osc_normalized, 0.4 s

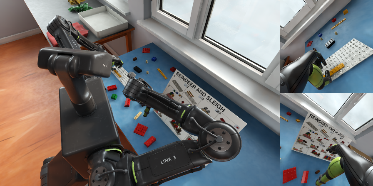R 294 12 258, 0 0 -100, 100 0 0, 96, tips 15 -12 123, 21 106 124, 4 106 125, -13 107 122, -28 104 102. L 229 601 44, 1 0 -100, -97 -22 -1, 8, tips 18 -31 107, 18 -64 108, 7 -43 74, -10 -40 65, -22 -39 59. Base. Camera 89 -373 875, 20 63 -75, 94 -33 -2

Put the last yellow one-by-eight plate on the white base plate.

[0.002, 0.000, -0.001, 0.000, 0.000, 0.000, -1.00, 0.000, 0.000, 0.000, 0.000, 0.000, 0.000, 0.000, 0.000, 0.000, 0.000, 0.000, 0.000, 0.000, 0.000, 0.000, 0.504, -0.194, 0.047, 0.000, 0.001, -0.052, 0.67, -0.006, 0.012, 0.001, 0.000, -0.010, 0.000, 0.000, 0.000, 0.000, 0.000, -0.008, 0.007, 0.000, 0.000, 0.000, 0.000, 0.000, 0.000]
